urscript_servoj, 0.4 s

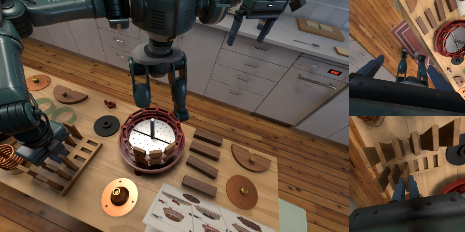R joints 101 64 -118 75 -81 74 -40, 490 -482 128, 0 -1 -100, -74 67 -1, 11. L joints 134 40 -104 104 -54 97 -117, 386 158 405, 0 0 -100, 0 -100 0, 110. Torso joints 421. Base. Camera 784 -262 653, -53 28 -80, 33 94 11
servoj([1.7626, 1.1194, -2.0596, 1.3005, -1.4073, 1.2907, -0.6995]) # right
rq_move(230) # right
servoj([2.3311, 0.6970, -1.8066, 1.8189, -0.9508, 1.6933, -2.0496]) # left
rq_move(0) # left
set_torso([0.421])
set_base([0.000, 0.000, 0.0000])

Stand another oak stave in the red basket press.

servoj([1.9062, 1.1028, -2.0003, 1.3955, -1.4080, 1.4709, -0.3175]) # right
rq_move(255) # right
servoj([2.3313, 0.6974, -1.8065, 1.8181, -0.9506, 1.6940, -2.0503]) # left
set_base([0.000, 0.000, 0.0001])
